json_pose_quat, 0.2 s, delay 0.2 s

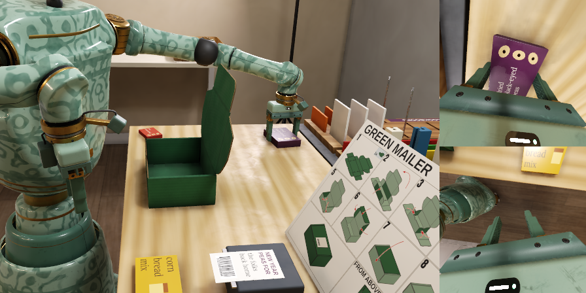R 402 -338 153, 0 9 -100, 77 -64 -6, 50. L 589 478 16, -1 1 -100, -78 -63 0, 84. Base. Camera 863 -877 542, -32 87 -39, 93 36 4
{"right": {"position": [0.402, -0.338, 0.153], "rotation": [0.040, -0.905, -0.422, -0.020], "gripper": 0.050}, "left": {"position": [0.589, 0.478, 0.016], "rotation": [0.003, -0.902, 0.432, 0.005], "gripper": 0.084}, "base": [0.000, 0.000, 0.000]}

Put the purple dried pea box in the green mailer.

{"right": {"position": [0.401, -0.338, 0.153]}, "left": {"position": [0.589, 0.478, 0.026], "rotation": [0.003, -0.902, 0.432, 0.004], "gripper": 0.081}}
